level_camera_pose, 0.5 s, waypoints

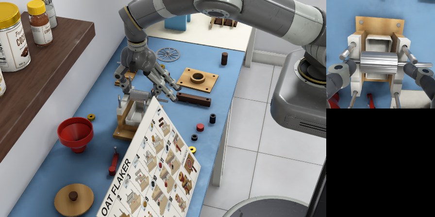R -81 961 1150, 1 100 0, 96 -1 -27, 76, tips 0 -51 176, 30 120 161, 0 48 178, -30 124 157. Base. Camera 1098, 0 67 74, 100 1 0
R480740538501600500596499473076t500500500i500500500m500500500r500500500 B500500500

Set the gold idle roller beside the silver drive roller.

R479727540501600500596499473076i500504495
